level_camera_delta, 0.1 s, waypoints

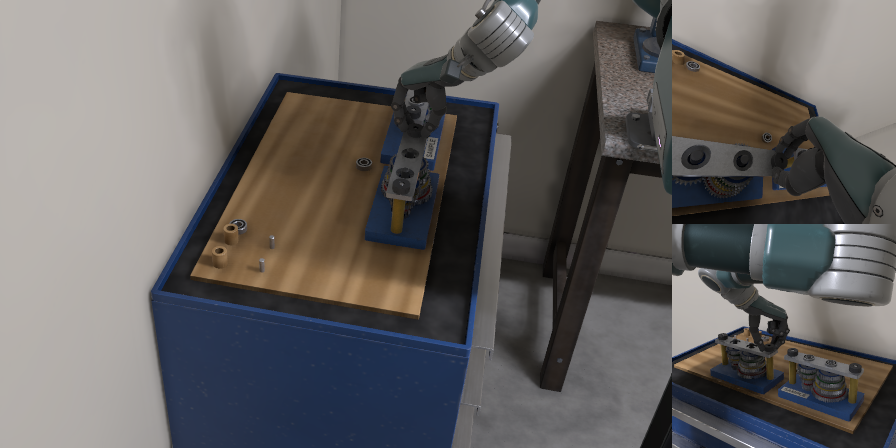R 155 706 1143, -3 100 2, -80 -4 60, 20, tips 15 29 124, 24 64 125, 6 64 125, -10 42 56, -22 42 51. Base. Camera 831, 2 62 78, 100 -3 0

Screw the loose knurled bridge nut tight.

R499500501501493499497t499500500i500499500m501500500r500500500l500500500 B500500500
